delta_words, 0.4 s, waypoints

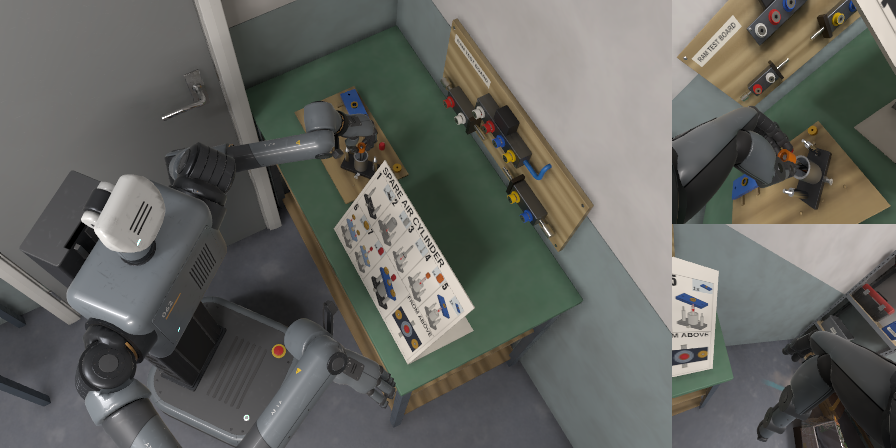R 3 1449 290, 0 100 0, 91 0 -41, 96, tips 17 -13 122, 29 106 124, 6 107 125, -18 107 121. L 8 1612 939, 0 100 0, -90 0 -44, 14, tips 17 -31 124, 25 -61 125, 6 -62 124, -14 -43 57. Camera 1745, -3 91 40, 100 4 0

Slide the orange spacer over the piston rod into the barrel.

R right 0 L down 13 close 14t501492498i500505498m500502499r500500501
